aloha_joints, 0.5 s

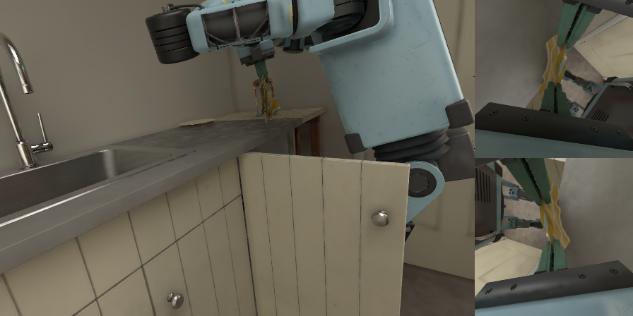R joints 114 23 -83 108 113 -92 -27, 355 -28 1089, -25 11 -96, 89 42 -18, 3. L joints 102 36 -68 133 96 -85 34, 316 53 1087, 0 -37 -93, -89 -42 17, 3. Torso joints 470. Base. Camera -94 836 1064, 56 -78 -26, -83 -55 -12
[1.776, 0.623, -1.193, 2.320, 1.676, -1.489, 0.598, 0.03, 1.990, 0.393, -1.443, 1.881, 1.974, -1.602, -0.472, 0.03, 0.470, 0.000, 0.000, 0.000]

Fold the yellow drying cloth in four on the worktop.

[1.710, 0.628, -1.155, 2.293, 1.843, -1.515, 0.263, 0.01, 1.991, 0.456, -1.445, 2.090, 2.015, -1.475, -0.007, 0.00, 0.470, 0.000, 0.000, 0.000]
